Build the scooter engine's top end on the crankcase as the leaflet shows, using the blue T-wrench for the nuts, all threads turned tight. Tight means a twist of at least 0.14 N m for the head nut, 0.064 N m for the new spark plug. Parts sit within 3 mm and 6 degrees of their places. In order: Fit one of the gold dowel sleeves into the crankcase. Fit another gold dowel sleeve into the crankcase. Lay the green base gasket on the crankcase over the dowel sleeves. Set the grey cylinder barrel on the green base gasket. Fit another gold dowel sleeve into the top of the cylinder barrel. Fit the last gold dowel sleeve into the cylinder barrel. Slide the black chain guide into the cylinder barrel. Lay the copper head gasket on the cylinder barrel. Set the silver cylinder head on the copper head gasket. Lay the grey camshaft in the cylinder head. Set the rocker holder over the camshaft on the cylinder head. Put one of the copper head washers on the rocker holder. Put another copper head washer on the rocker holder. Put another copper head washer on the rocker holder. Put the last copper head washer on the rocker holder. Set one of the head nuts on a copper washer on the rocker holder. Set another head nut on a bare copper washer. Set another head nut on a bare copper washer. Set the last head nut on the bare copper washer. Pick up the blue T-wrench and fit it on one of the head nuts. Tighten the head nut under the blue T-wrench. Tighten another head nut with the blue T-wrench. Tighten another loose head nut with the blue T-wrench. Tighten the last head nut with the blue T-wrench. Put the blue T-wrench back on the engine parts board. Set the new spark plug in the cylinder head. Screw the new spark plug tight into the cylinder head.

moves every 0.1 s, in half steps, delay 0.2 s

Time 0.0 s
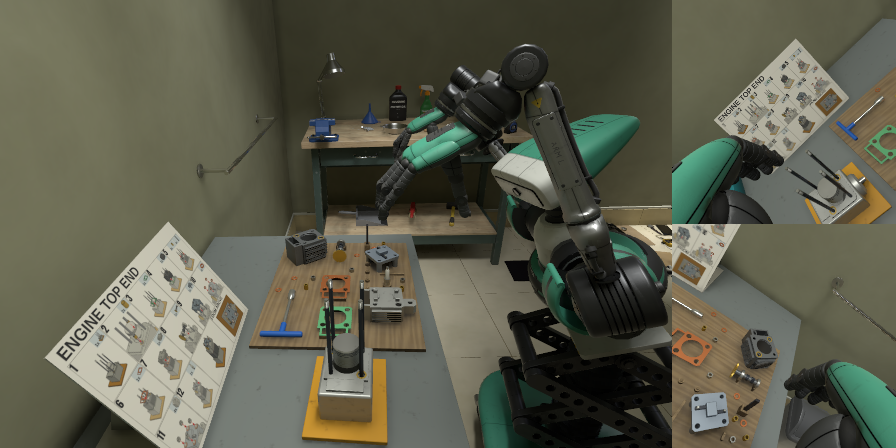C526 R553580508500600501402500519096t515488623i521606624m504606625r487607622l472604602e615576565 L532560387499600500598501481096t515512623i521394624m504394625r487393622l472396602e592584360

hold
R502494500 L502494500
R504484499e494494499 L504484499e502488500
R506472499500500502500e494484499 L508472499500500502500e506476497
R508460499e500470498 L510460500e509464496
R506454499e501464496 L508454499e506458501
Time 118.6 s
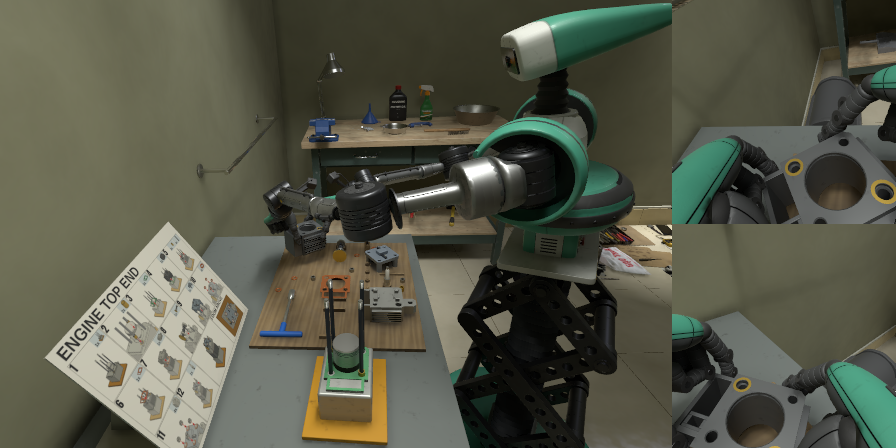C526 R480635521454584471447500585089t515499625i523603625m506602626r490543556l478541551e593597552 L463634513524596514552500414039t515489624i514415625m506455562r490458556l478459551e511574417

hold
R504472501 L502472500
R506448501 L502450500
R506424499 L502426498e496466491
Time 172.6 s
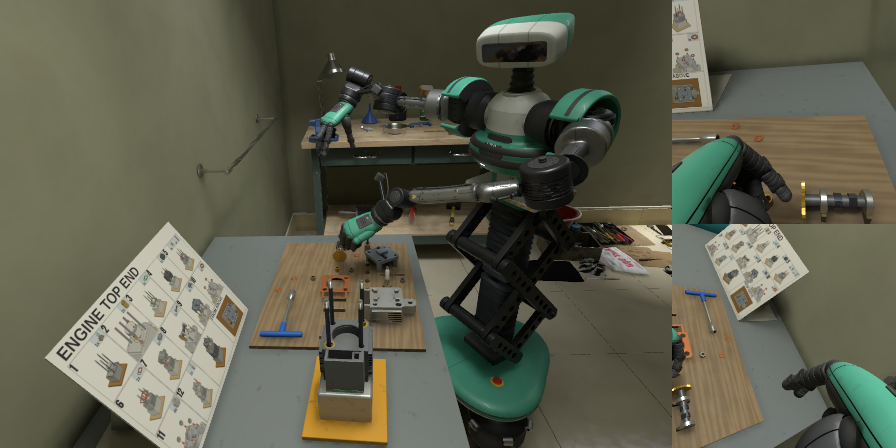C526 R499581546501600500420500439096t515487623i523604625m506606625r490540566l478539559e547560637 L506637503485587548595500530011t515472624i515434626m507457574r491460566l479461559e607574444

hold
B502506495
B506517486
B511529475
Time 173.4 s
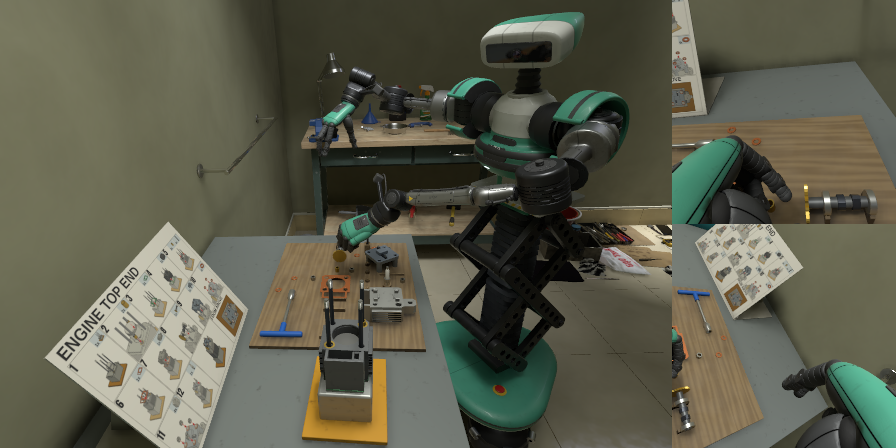C526 R501581543501600499416500446096t515487623i523604625m506606625r490540566l478539559e557560628 L504637500489586549597499523011t515472624i515434626m507457574r491460566l479461559e599574429

B524559451
B523557452
B520552456
B517545463
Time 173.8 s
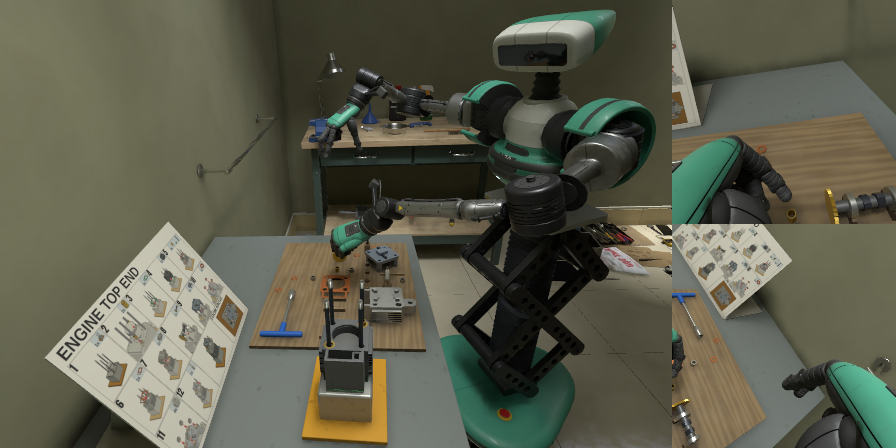C526 R503581536501600500409500459096t515487623i523604625m506606625r490540566l478539559e571560612 L500637492496586550600499508011t515472624i515434626m507457574r491460566l479461559e583574410

B514536470
B510525479
B504513490
hold
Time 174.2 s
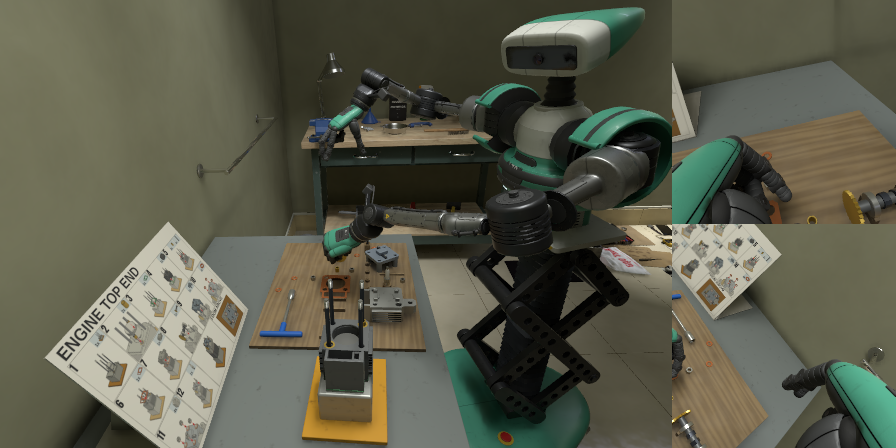C526 R503581531500600500405500469096t515487623i523604625m506606625r490540566l478539559e579560601 L496637488502586551600499498011t515472624i515434626m507457574r491460566l479461559e572574398

hold
hold
hold
hold
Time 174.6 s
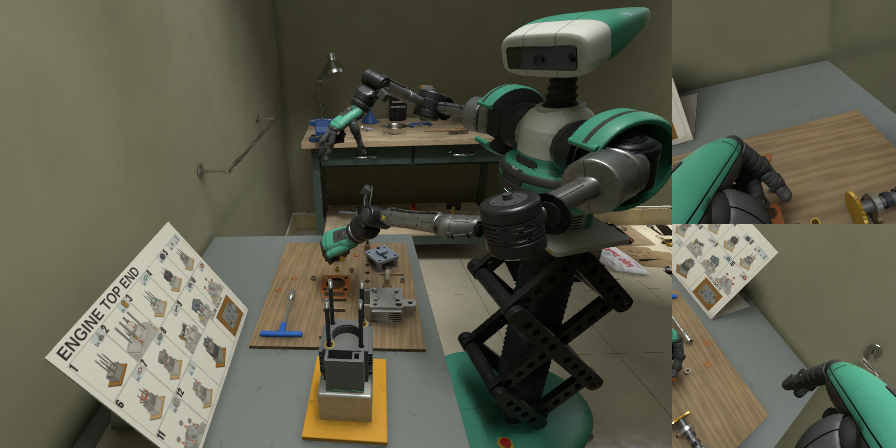C526 R504581531500600499405500470096t515487623i523604625m506606625r490540566l478539559e579560601 L496637488502586550600499497011t515472624i515434626m507457574r491460566l479461559e571574398

hold
hold
hold
hold
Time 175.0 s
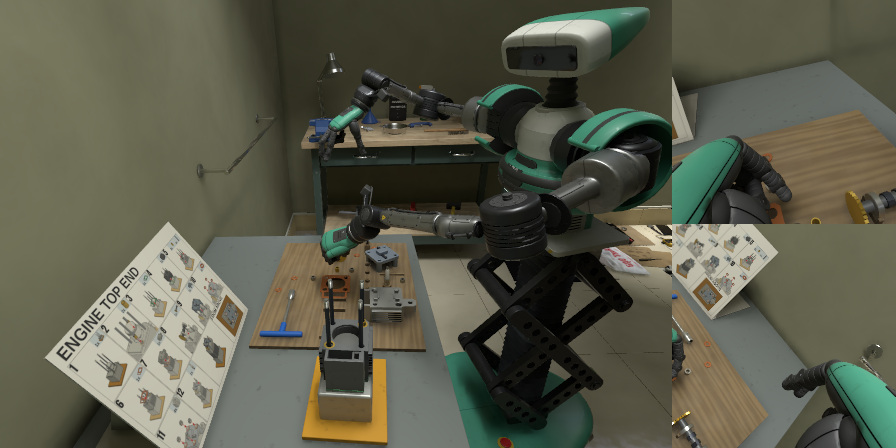C526 R504581530501600500405500470096t515487623i523604625m506606625r490540566l478539559e579560601 L496637487502586551600499497011t515472624i515434626m507457574r491460566l479461559e572574398

L498514502
L499528504
L499534506
L499532506
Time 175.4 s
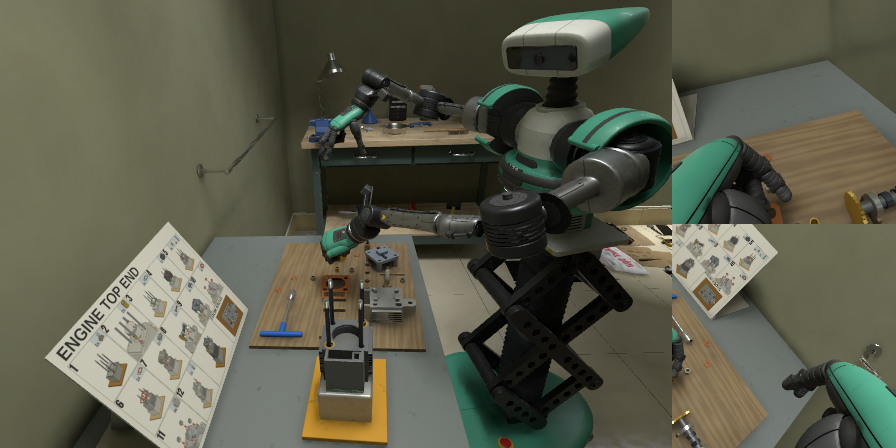C526 R504581531500600500405500470096t515487623i523604625m506606625r490540566l478539559e579560601 L496638488502586551600499497011t515472624i515434626m507457574r491460566l479461559e571575398

L499520504
L500506502
hold
hold
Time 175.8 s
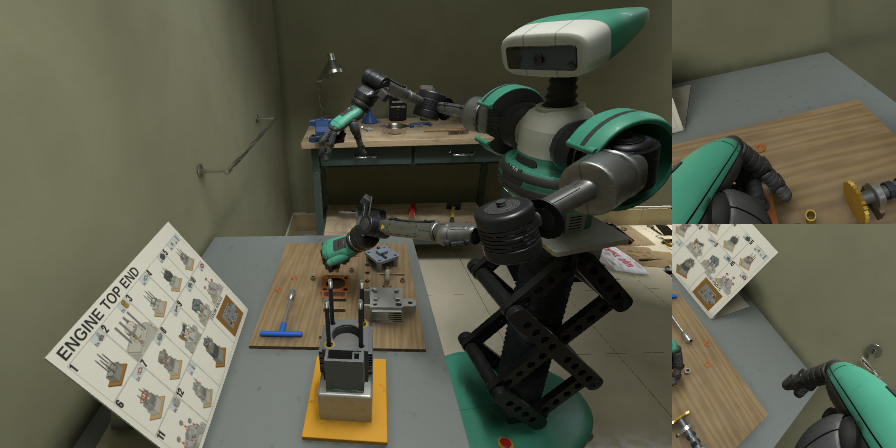C526 R504581531500600500405500470096t515487623i523604625m506606625r490540566l478539559e579560601 L495644489502586551600499497011t515472624i515434626m507457574r491460566l479461559e571578401

hold
hold
hold
L500500498
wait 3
L500506512498498500500
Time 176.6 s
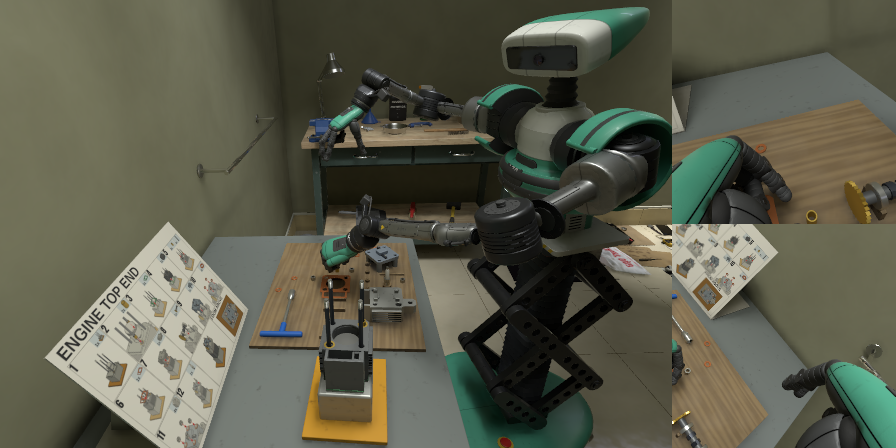C526 R504581531500600500405500470096t515487623i523604625m506606625r490540566l478539559e579560601 L495644489502586551600499497011t515472624i515434626m507457574r491460566l479461559e571578400

L501514524
L503522528
L503526524
L500524512
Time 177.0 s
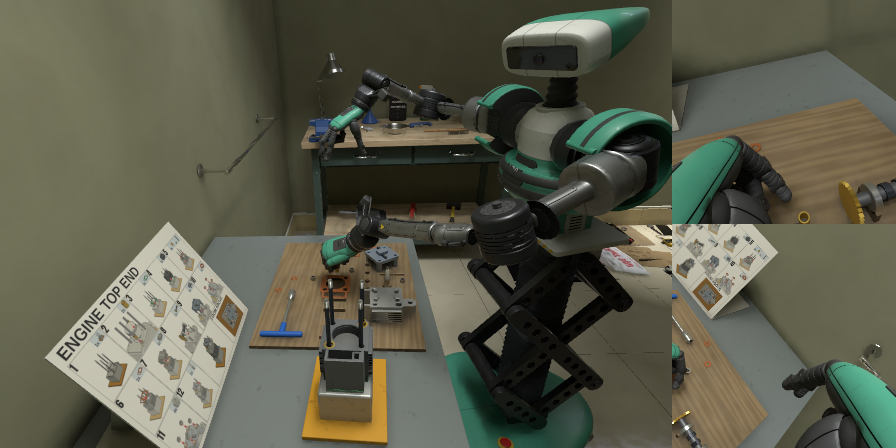C526 R504581531500600500405500470096t515487623i523604625m506606625r490540566l478539559e579560601 L495647493502587550600499498011t515472624i515435626m507457574r491460566l479461559e570581404

L501520504
L500518500e499504506
L500514500
L500506500
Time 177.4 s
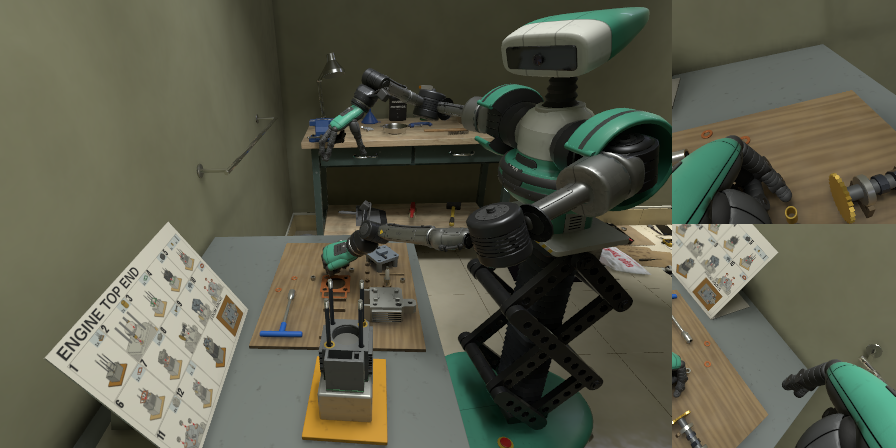C526 R504581531500600500405500470096t515487623i523604625m506606625r490540566l478539559e579560601 L495652495502587550600499498011t515472624i515435626m507457574r491460566l479461559e570583406

hold
hold
hold
Lt499495500i500507500
hold
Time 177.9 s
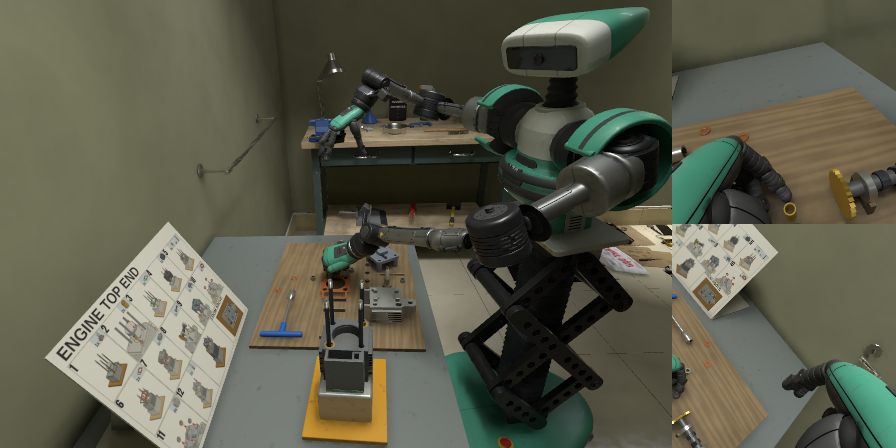C526 R504581531500600500405500470096t515487623i523604625m506606625r490540566l478539559e579560601 L495653495502587550600499498011t515472624i515435626m507457574r491460566l479461559e570584407

Lt500495500i501508499
Lt500495500i501508500
Lt500495500
Lt501497499i501504498
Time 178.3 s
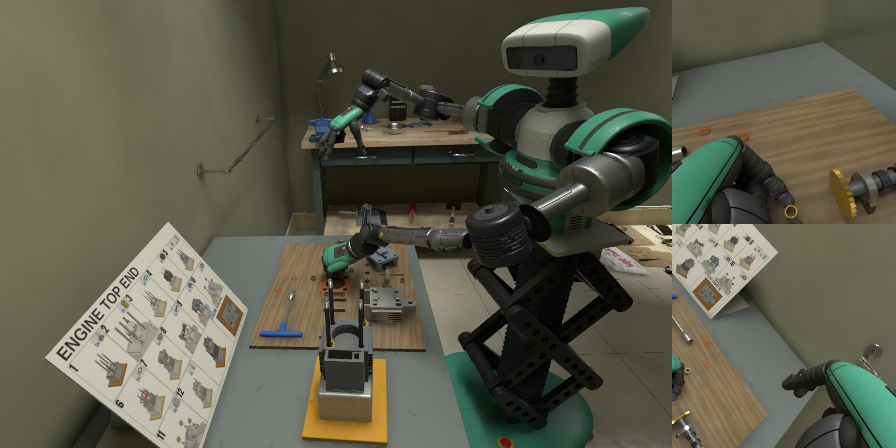C526 R504581531500600500405500470096t515487623i523604625m506606625r490540566l478539559e579560601 L495653495502587550600499498002t515467625i516442626m507457574r491460566l479461559e570584407

Lt501496498i501505497m500500498r499500498l500500498
Li501504497m500500497r500500497
Lm500500497r500500497l500500497
Lt500496499i500503499m500500497r500500497
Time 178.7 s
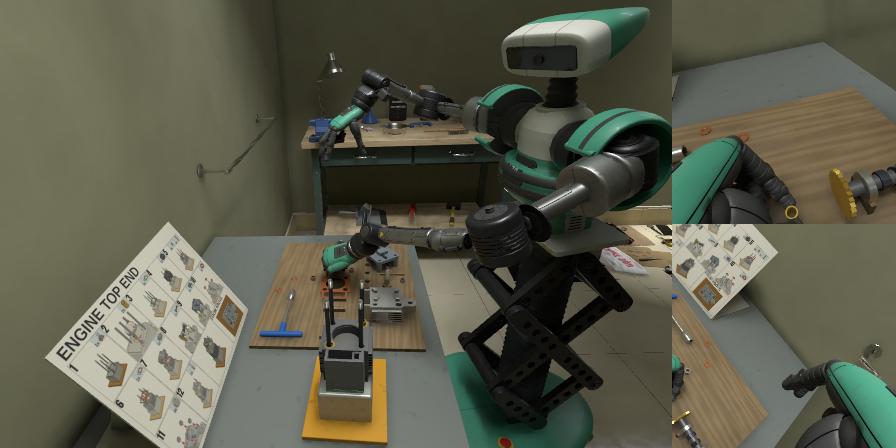C526 R504581531500600500405500470096t515487623i523604625m506606625r490540566l478539559e579560601 L495653494502587550600499498002t515467624i516444626m507456573r490460565l479461558e570584407

hold
hold
Lm500500499r500499499l500499499
hold
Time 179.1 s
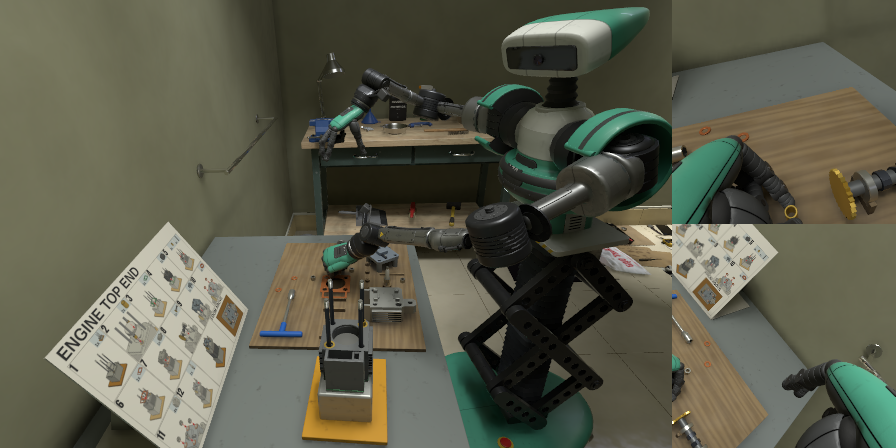C526 R504581531500600500405500470096t515487623i523604625m506606625r490540566l478539559e579560601 L495653495502587550600499498002t515466624i516443625m507456569r490459561l478460555e570584407

L500496500
L500488500
L500478500
L500466500
L500462500
L500464500
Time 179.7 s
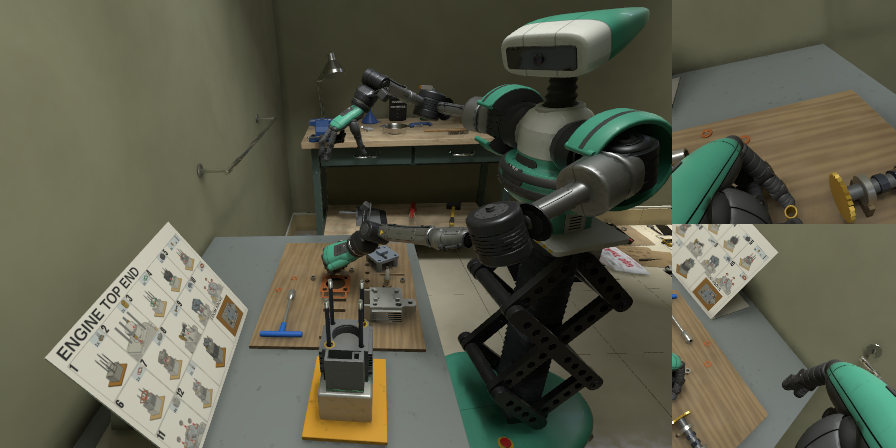C526 R504581531500600500405500470096t515487623i523604625m506606625r490540566l478539559e579560601 L495650495502587550600499498002t515466624i516443625m507456569r490459561l478460555e570582406

L502472500
hold
L500496500
hold
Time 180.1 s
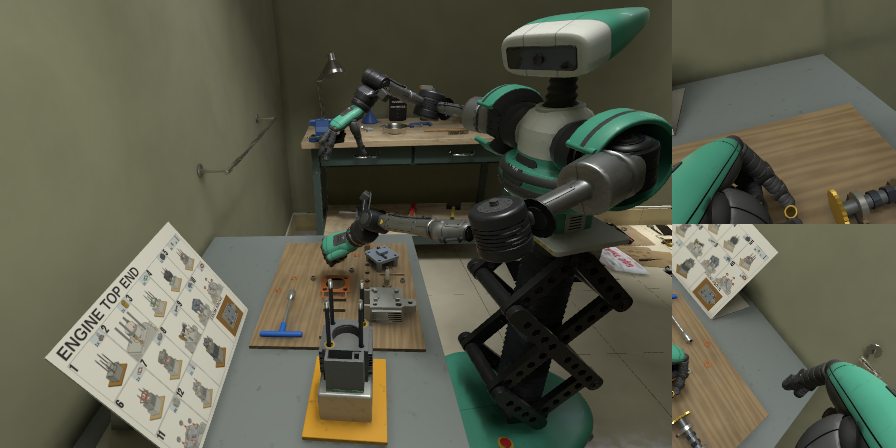C526 R504581531500600500405500470096t515487623i523604625m506606625r490540566l478539559e579560601 L495643494501587550600500498002t515466624i516443625m507456569r490459561l478460555e570579404

hold
L500480502
L500458500e497474493
L500432498e496458489
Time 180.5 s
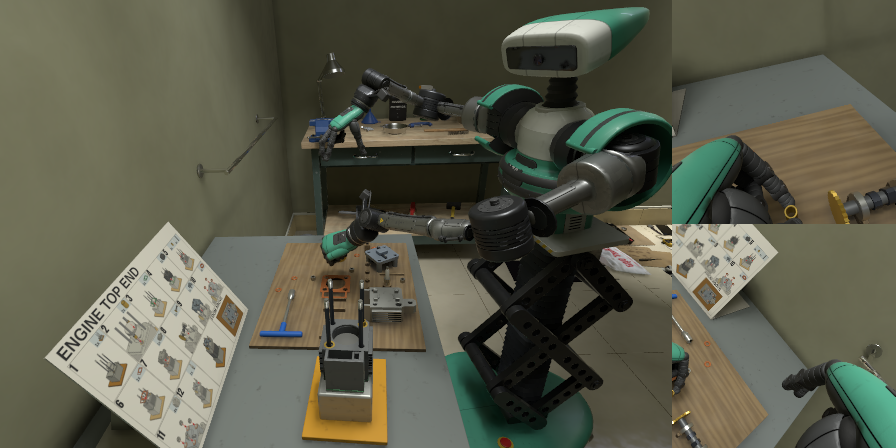C526 R504581531500600500405500470096t515487623i523604625m506606625r490540566l478539559e579560601 L495643494502587550600499498002t515466624i516443625m507456569r490459561l478460555e570578404

L500412498e497452486
L500398500e499450486
L500396502500500500500e500450488
L500394500e500450492
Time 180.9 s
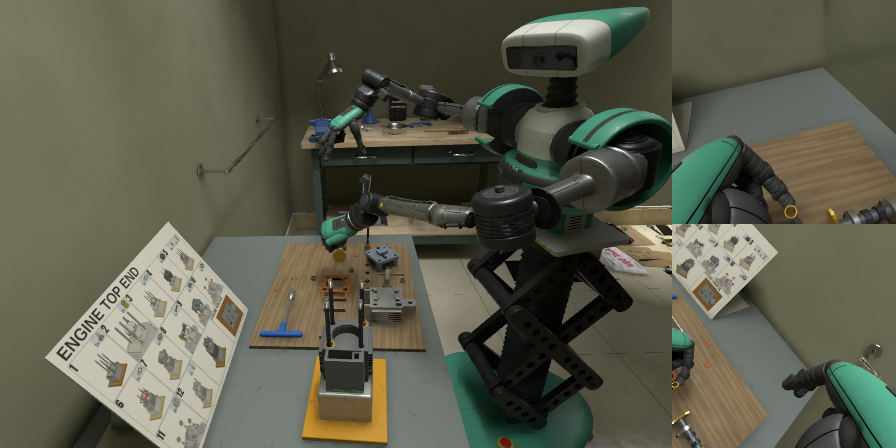C526 R504581531500600500405500470096t515487623i523604625m506606625r490540566l478539559e579560601 L495629494501587550600500498002t515466624i516443625m507456569r490459561l478460555e569571402

L500396498e501452494
L498396490e504452491
L499406476500500498500e511462482
L500426445500498498500e522474463
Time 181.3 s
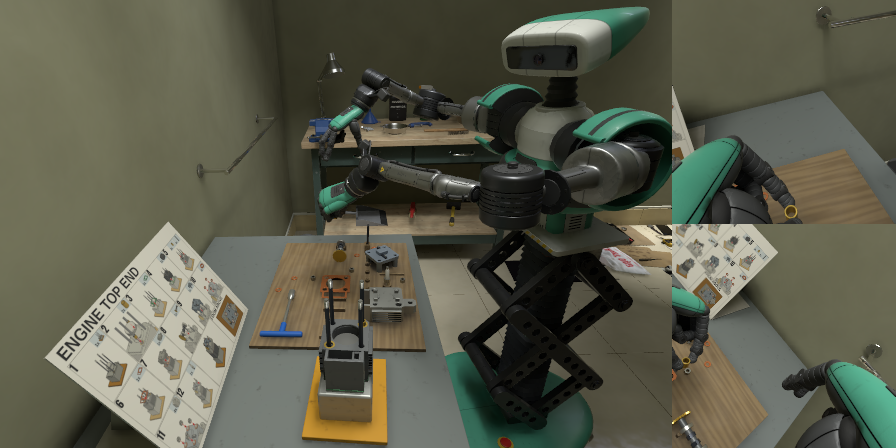C526 R504582531501600500405500470096t515487623i523604625m506606625r490540566l478539559e579560601 L495604494501587550600500498002t515466624i516443625m507456569r490459561l478460555e570558399

L500458414500496498500e534484445
L501482398500496500500
L501494396500496500500
L501500396500496498500
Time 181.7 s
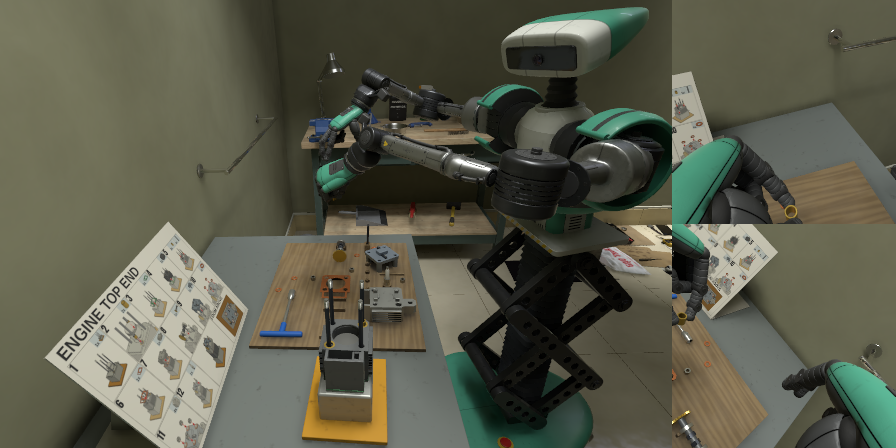C526 R504581531500600499405500470096t515487623i523604625m506606625r490540566l478539559e579560601 L495591480500587550600499501002t515466624i516443625m507456569r490459561l478460555e576554388

L501498396500496498500
L501498396500496498500e546502453
L500498394500496498500e543500459
L500496394498496498500e544504463
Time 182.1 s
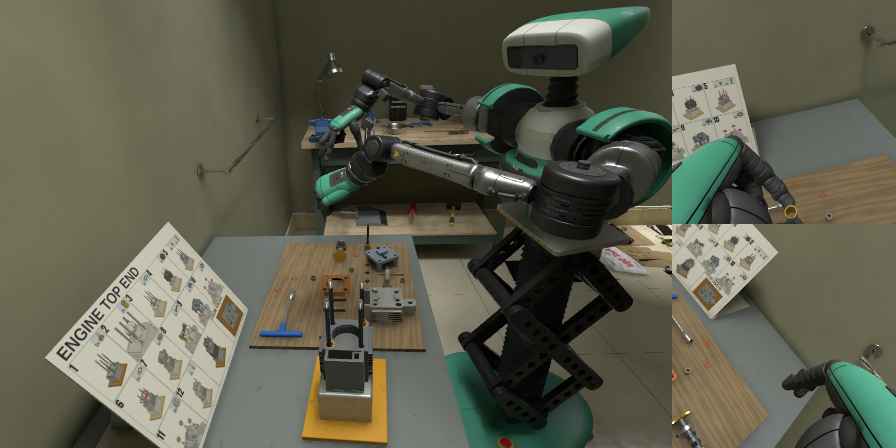C526 R504581531501600499405500470096t515487623i523604625m506606625r490540566l478539559e579560601 L495591457499587550600499504002t515466624i516443625m507456569r490459561l478460555e586556377

L501496396498496498500e543504467
L501496396500496498500
L501500396500496498500
L501498396500496498500
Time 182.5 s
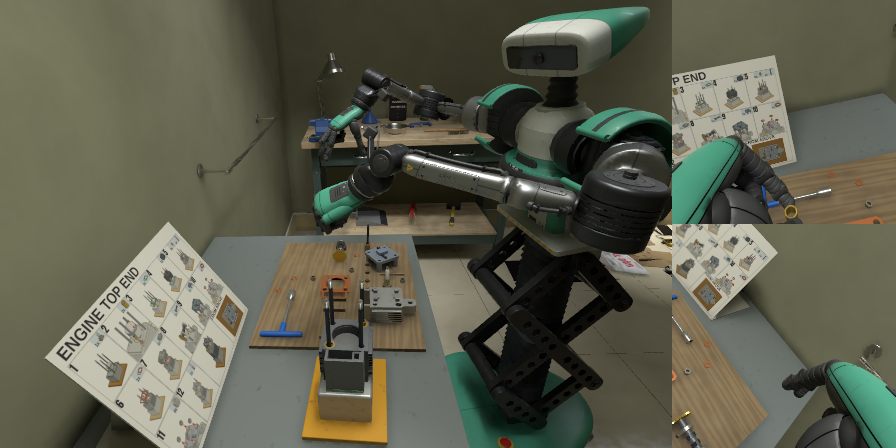C526 R504581531500600499405500470096t515487623i523604625m506606625r490540566l478539559e579560601 L495590435498587549600498507002t515466624i516443625m507456569r490459561l478460555e596557370

L501498396500494500500
L501498396498494500500
L501498396498496498500e520498490
L501496396500496498500e517496493
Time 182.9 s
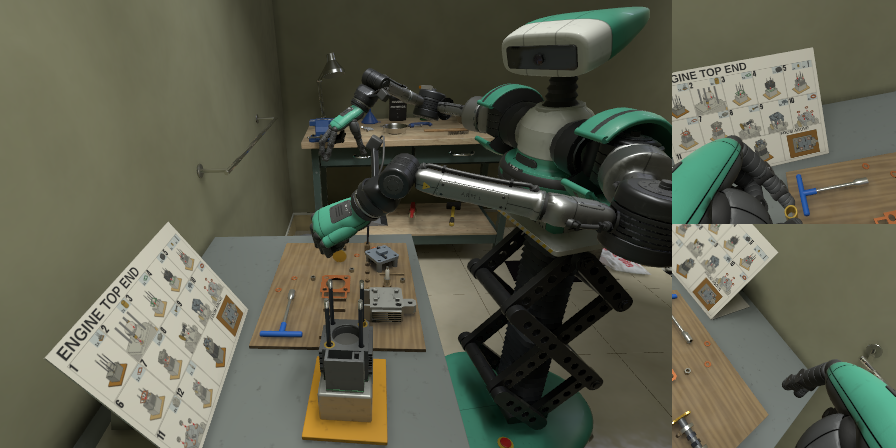C526 R504581531500600500405500470096t515487623i523604625m506606625r490540566l478539559e579560601 L495590412497587548599498511002t515466624i516443625m507456569r490459561l478460555e603559365

L501496396500496500500e513500493
L501500398498496498500e506502497
L500498404498494498500
L498494425
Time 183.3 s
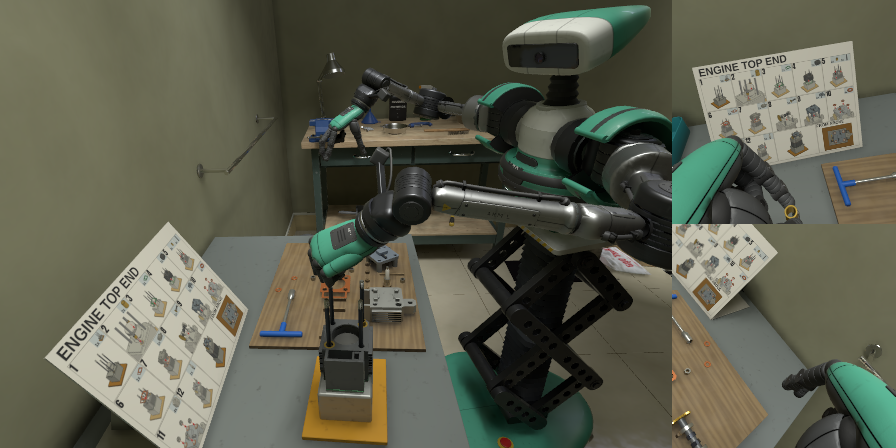C526 R504582531500600500405500470096t515487623i523604625m506606625r490540566l478539559e579560601 L496590389496588548599497514002t515466624i516443625m507456569r490459561l478460555e606559364

L500498449
L501498475
hold
L500500500
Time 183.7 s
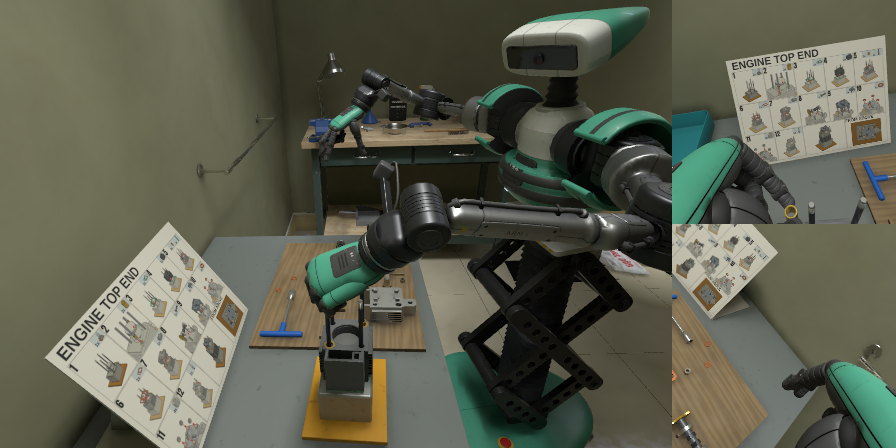C526 R504581531500600500405500470096t515487623i523604625m506606625r490540566l478539559e579560601 L496589374496588547599496516002t515466624i516443625m507456569r490459561l478460555e605559364

hold
hold
B502496499
B504491498
B504492498
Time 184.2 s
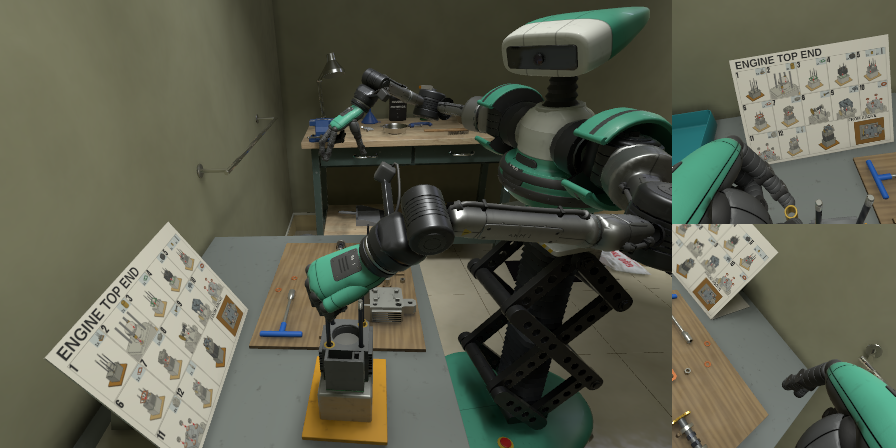C526 R504581531500600500405500470096t515487623i523604625m506606625r490540566l478539559e579560601 L495589374496588547599496516002t515466624i516443625m507456569r490459561l478460555e604559365

hold
hold
hold
hold
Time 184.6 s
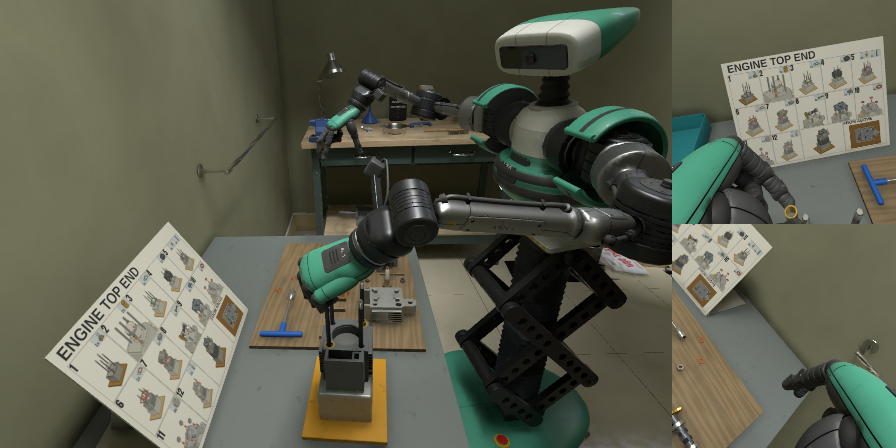C526 R502582535501600499405500470096t515487623i523604625m506606625r490540566l478539559e578560603 L493589378496588547599496516002t515466624i516443625m507456569r490459561l478460555e602559367

hold
hold
hold
hold
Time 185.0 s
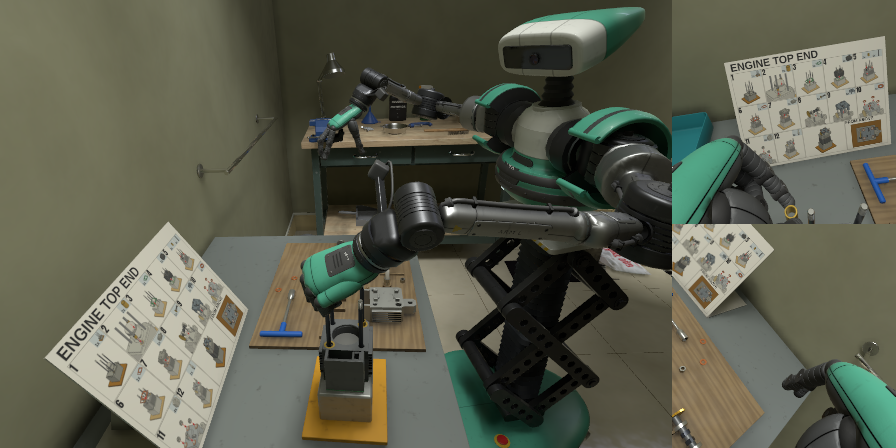C526 R502581534500600500405500470096t515487623i523604625m506606625r490540566l478539559e578560603 L493589377496588547599496516002t515466624i516443625m507456569r490459561l478460555e603559367

hold
hold
L500504510
L497508519502500502500
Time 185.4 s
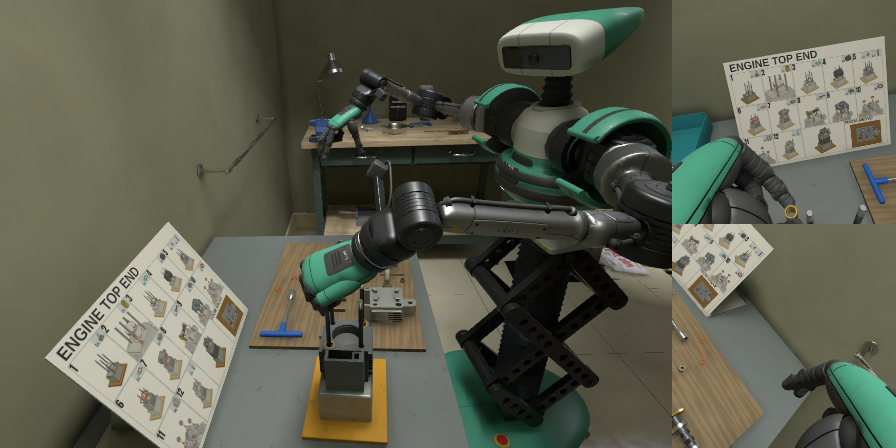C526 R502581534500600500405500470096t515487623i523604625m506606625r490540566l478539559e578560603 L493589377496588547599496516002t515466624i516443625m507456569r490459561l478460555e603559367

L498510521
L499510518
L500506510500500502500
hold
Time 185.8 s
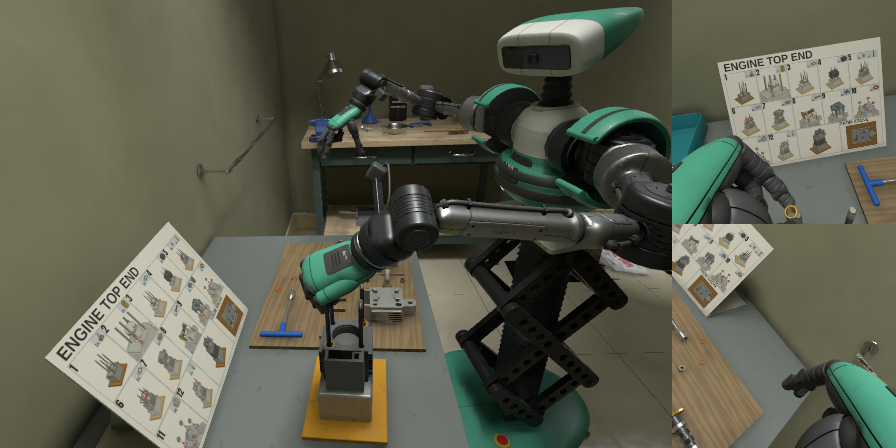C526 R502581534500600500405500470096t515487623i523604625m506606625r490540566l478539559e578560603 L493591381495588548599497516002t515466624i516443625m507456569r490459561l478460555e603560367

L500502500
L498504500
L498506500
L498506500
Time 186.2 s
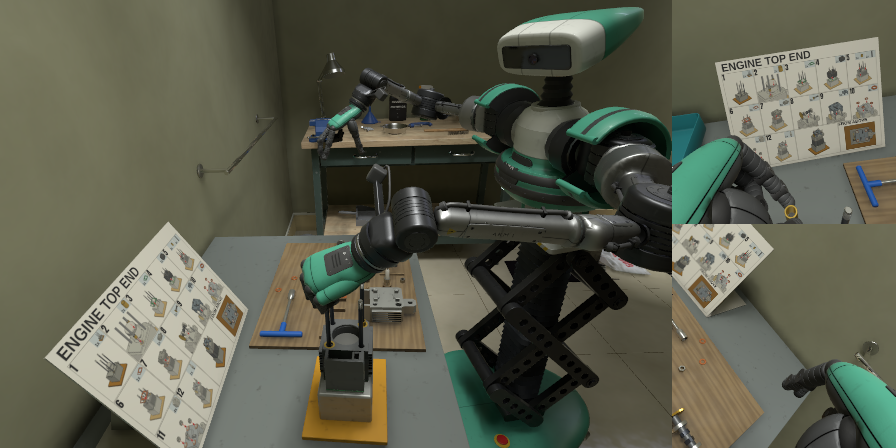C526 R502581534500600500405500470096t515487623i523604625m506606625r490540566l478539559e578560603 L493592381495588548599497516002t515466624i516443625m507456569r490459561l478460555e603560367

hold
hold
L500502500
L500504500
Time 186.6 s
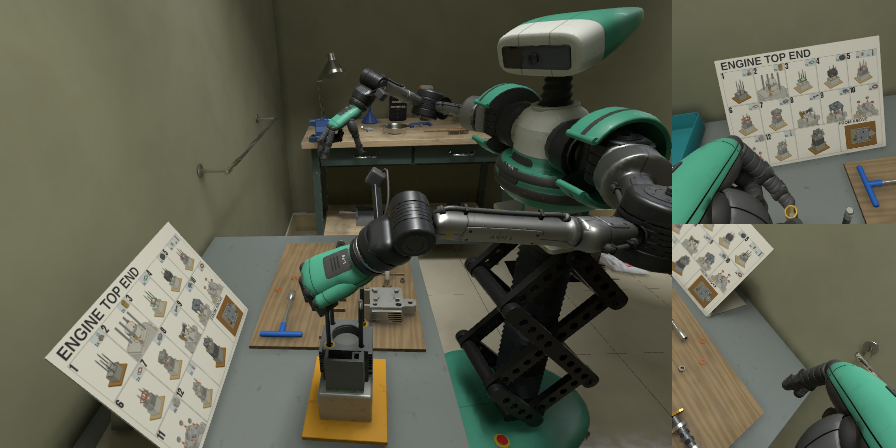C526 R502581534500600500405500470096t515487623i523604625m506606625r490540566l478539559e578560603 L492593381495588548599497516002t515466624i516443625m507456569r490459561l478460555e603561367

L502506500
L502510500
L502522500
L502536500
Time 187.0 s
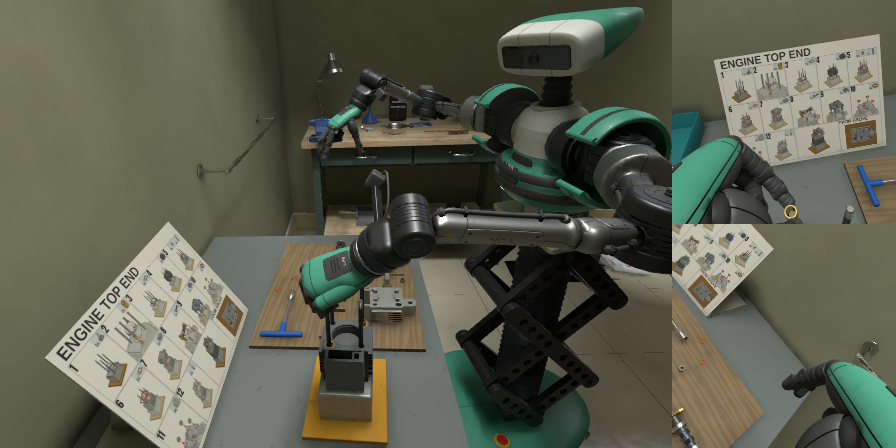C526 R502581534500600500405500470096t515487623i523604625m506606625r490540566l478539559e578560603 L492594381495588548599497516002t515466624i516443626m507456569r490459561l478460555e603561367

L502546500
L502552500
L504554499t501498499
L504552499
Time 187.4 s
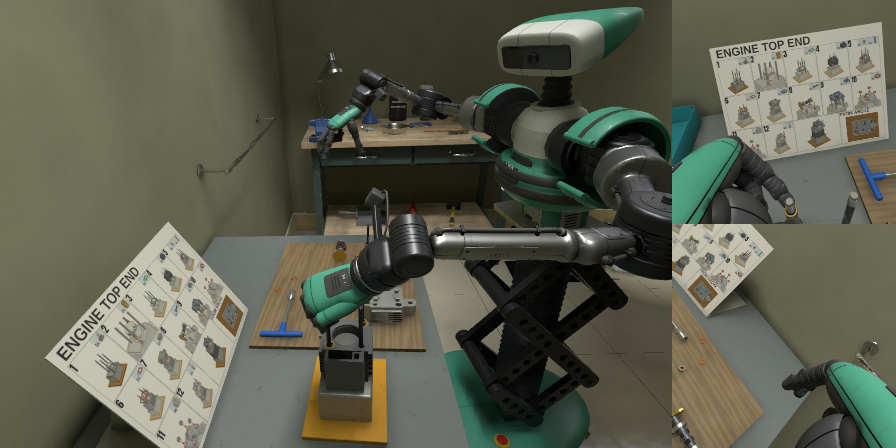C526 R502581534500600500405500470096t515487623i523604625m506606625r490540566l478539559e578560603 L492602382495588548599497516001t515465624i516442626m507456569r490459561l478460555e603563367

L502542500
L502534500i501506498
L502524500t500498500
L502518500
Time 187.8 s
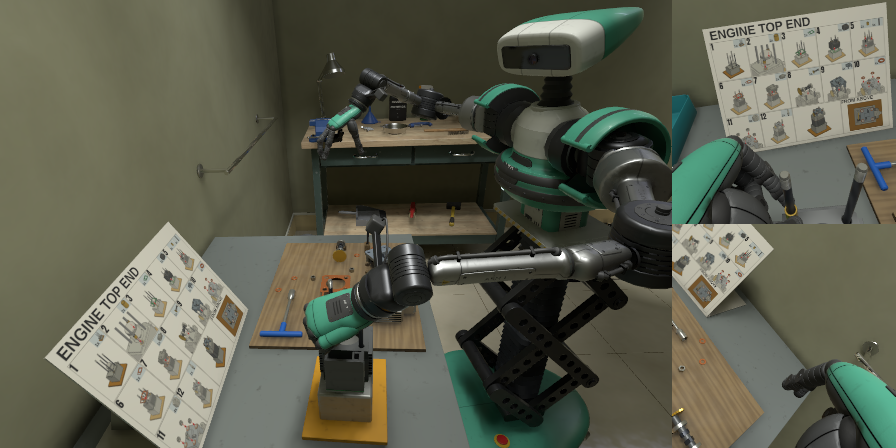C526 R502581534500600500405500470096t515487623i523604625m506606625r490540566l478539559e578560603 L492613382495587548599497516001t516465624i516442626m507456569r490459561l478460555e604567367

L502516500
L502516500
hold
Li500504499
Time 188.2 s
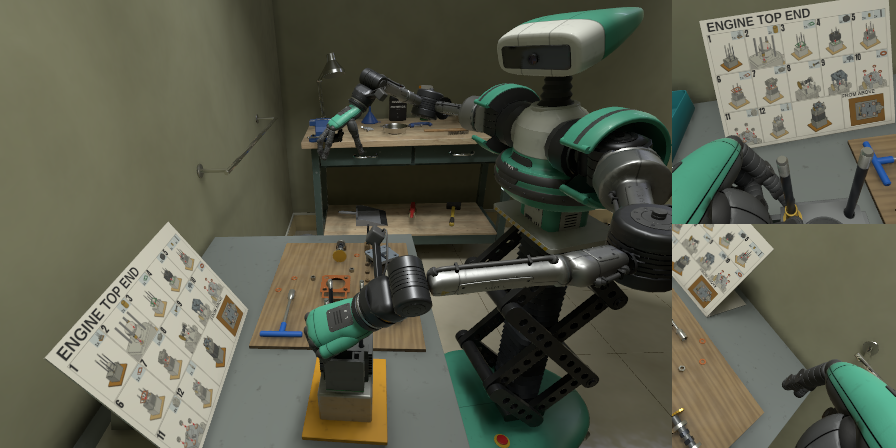C526 R502581534500600500405500470096t515487623i523604625m506606625r490540566l478539559e578560603 L492617381495587548599497516001t516465624i516442626m507456569r490459561l478460555e603569367

Lt500499500i500501500
Lt500501500i500499500
Lt500502500i500499500
L502500500t500503500i500499500
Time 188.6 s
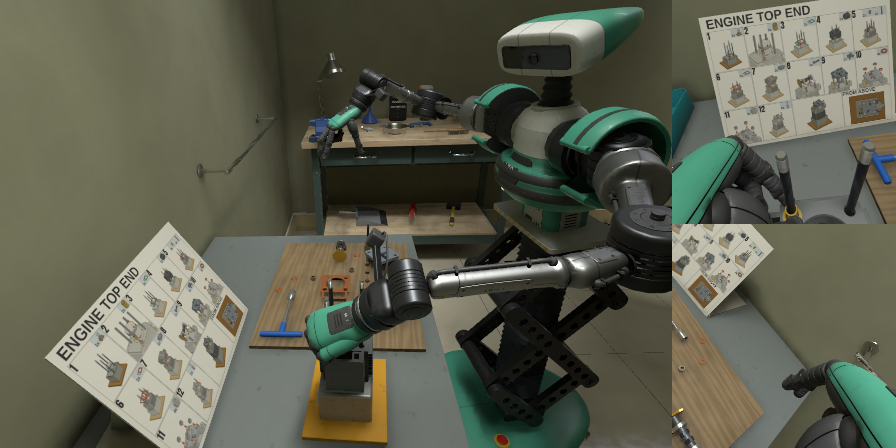C526 R502581534500600500405500470096t515487623i523604625m506606625r490540566l478539559e578560603 L492617381495587548599497516002t516466624i516441626m507456569r490459561l478460555e603569367

Lt500503500i499498500
Lt500505500i499495499m500500501r500500501l500500501
Lt500503500i499495499m500500503r500501503l501501502
Lm500500504r500501504l501501503
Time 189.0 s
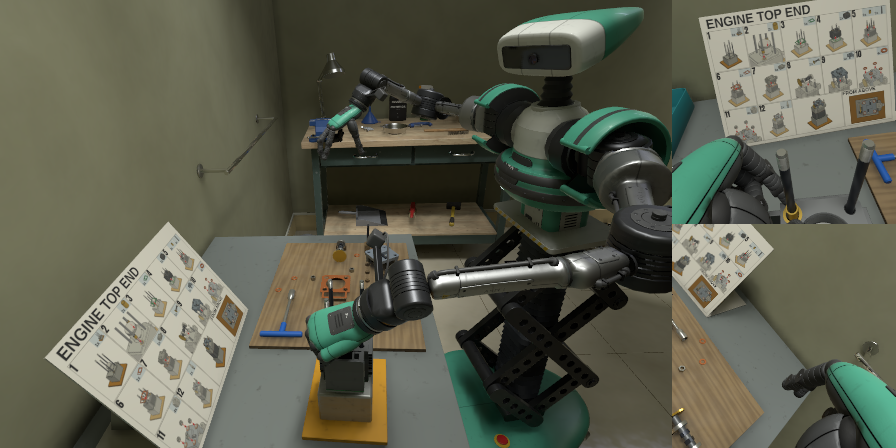C526 R502581534500600500405500470096t515487623i523604625m506606625r490540566l478539559e578560603 L493617381495588548599497516007t515469624i516438626m507456569r490459561l478460555e604569367

Lt500501500i500499500r500500502
Lm499500502r500500502l500500502
hold
Lm500500501
Lm500500501
Lr500500501
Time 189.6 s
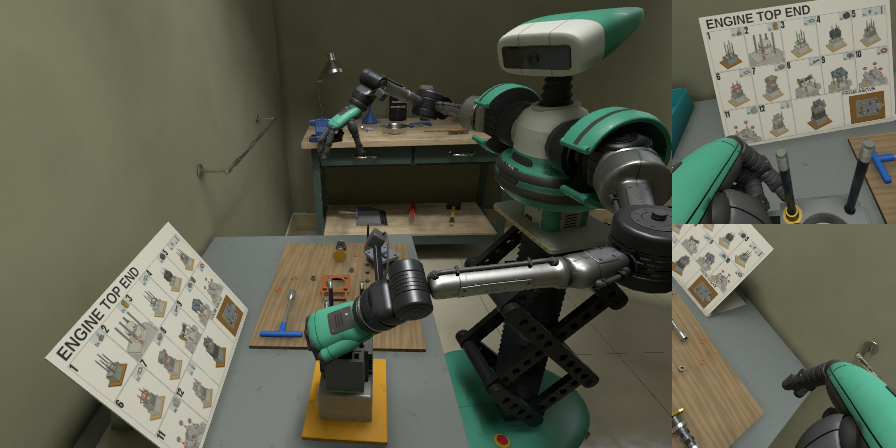C526 R502581534500600500405500470096t515487623i523604625m506606625r490540566l478539559e578560603 L493617381495587548599497516011t515472624i516434625m506457574r490460566l478461559e604569367

hold
hold
L500498502
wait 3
L501490485e502492500
L503478471e498486498
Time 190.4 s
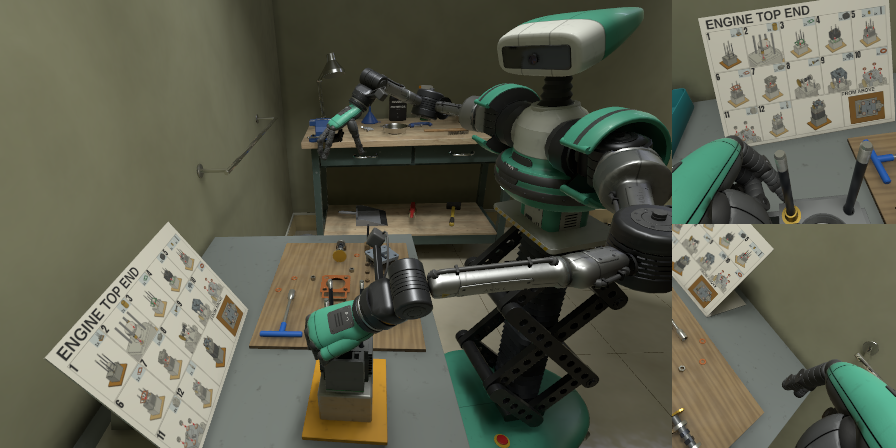C526 R502581534500600500405500470096t515487623i523604625m506606625r490540566l478539559e578560603 L493617382495588548599497516011t515472624i516434625m506457574r490460566l478461559e604569367

L504462467
L505450473
L502424477
L502406487
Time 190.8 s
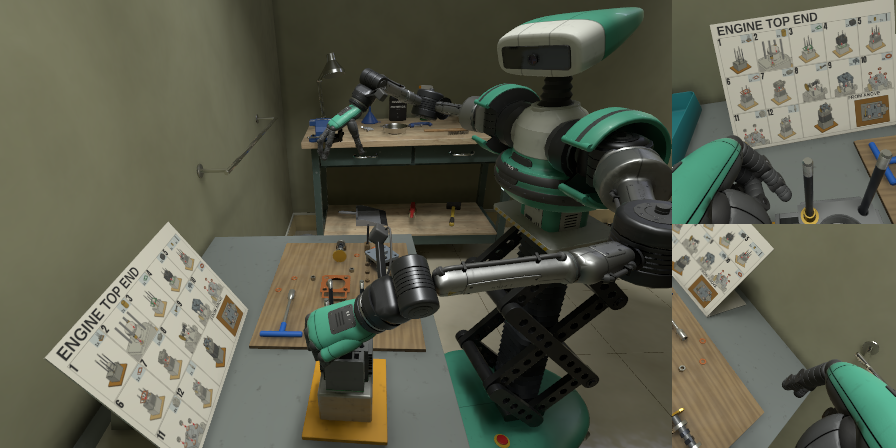C526 R502581534500600500405500470096t515487623i523604625m506606625r490540566l478539559e578560603 L493610375495587548599498516011t515472624i516434625m506457574r490460566l478461559e604566367

L505402507500502500500
L510412529498504498500
L514446561496504499500
L517484590494504499500e521488492
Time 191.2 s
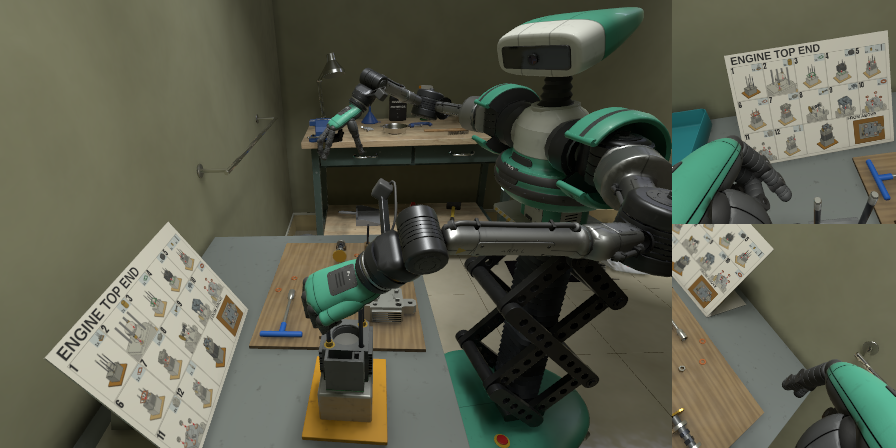C526 R502581534500600500405500470096t515487623i523604625m506606625r490540566l478539559e578560603 L495590377495588548599497515011t515472624i516434625m506457574r490460566l478461559e604561366

L520506604494506499500e517490493
L522510606494506501500
L522514606494506501500
L520510606494506499500
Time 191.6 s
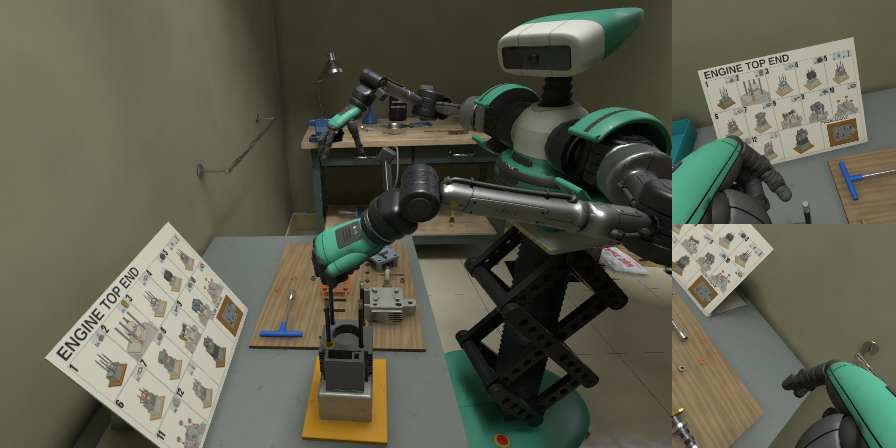C526 R502582534501600500405500470096t515487623i523604625m506606625r490540566l478539559e578560603 L498589394497590544599498512011t515472624i516434625m506457574r490460566l478461559e607559365

L520512606494506499500
L520512604494504499500
L520512604494504499500
L520512604494506501500e468490516
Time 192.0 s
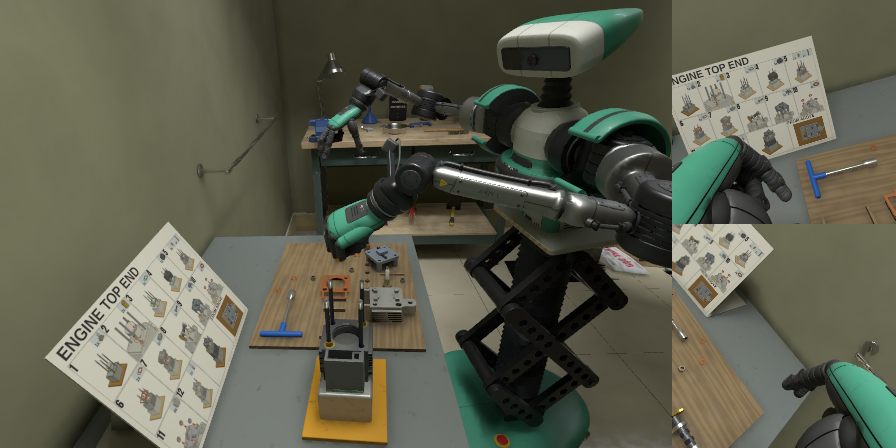C526 R502581534500600500405500470096t515487623i523604625m506606625r490540566l478539559e578560603 L503592420498592539600499508011t515472624i516434625m506457574r490460566l478461559e605559366

L520512606494506501500
L522510606494506501500
L522514604494506499500
L520512604494504499500
